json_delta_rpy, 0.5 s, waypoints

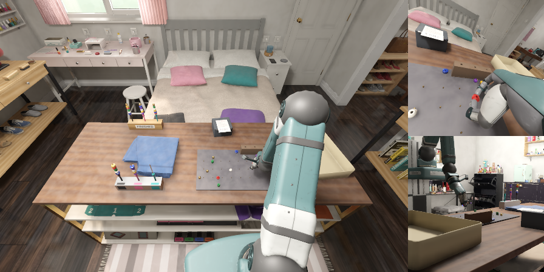R 512 -177 886, 17 19 -97, 74 -67 0, 4, tips 18 33 106, 18 59 108, 6 44 64. Base. Head -8 47. Camera -7 162 1680, 69 -10 -71, -14 -99 0

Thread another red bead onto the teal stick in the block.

{"arm": {"position": {"x": -0.6, "y": 124.3, "z": 33.3}, "rotation": {"roll": 0.3, "pitch": -0.1, "yaw": 13.4}, "grip": 0.00, "thumb": {"thumb_x": -0.7, "thumb_y": 4.6, "thumb_z": -2.6}, "index": {"index_x": 1.0, "index_y": -7.5, "index_z": -3.5}, "middle": {"middle_x": 0.0, "middle_y": 0.3, "middle_z": -1.0}}}
